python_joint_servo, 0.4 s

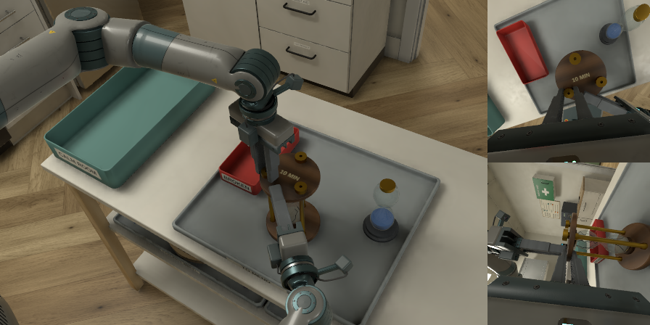R joints 16 1 -28 85 -91 41 12, 611 167 184, 36 93 0, 0 0 -100, 10. L joints 75 39 -85 97 -102 87 -110, 622 214 204, 0 0 -100, 21 -98 0, 24. Torso joints 859. Base. Camera 309 -376 1015, 27 60 -76, 84 -52 -11
right.servo_j([0.274, 0.013, -0.488, 1.478, -1.592, 0.720, 0.217])
right.gripper.move(0.010)
left.servo_j([1.314, 0.676, -1.481, 1.697, -1.781, 1.524, -1.914])
left.gripper.move(0.024)
torso.move(0.859)
base.move(0.000, 0.000, 0.000)

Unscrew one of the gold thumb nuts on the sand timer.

right.servo_j([0.273, 0.012, -0.487, 1.475, -1.590, 0.720, 0.215])
right.gripper.move(0.000)
left.servo_j([1.279, 0.673, -1.426, 1.697, -1.803, 1.559, -1.083])
left.gripper.move(0.016)
